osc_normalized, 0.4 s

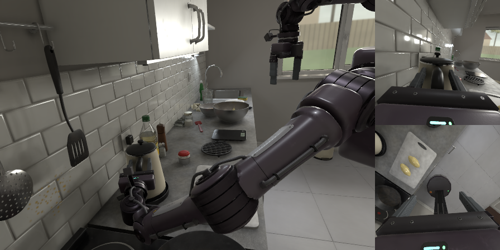R 376 4 1358, 0 0 -100, 0 -100 0, 110. L 583 505 1101, 89 -43 18, -43 -90 0, 57. Camera -125 695 1483, 82 -46 -33, -51 -86 -7

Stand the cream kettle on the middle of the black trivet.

[0.003, 0.001, -0.001, 0.000, 0.000, 0.000, -1.00, -0.001, -0.001, -0.002, -0.005, 0.000, -0.002, 1.00]
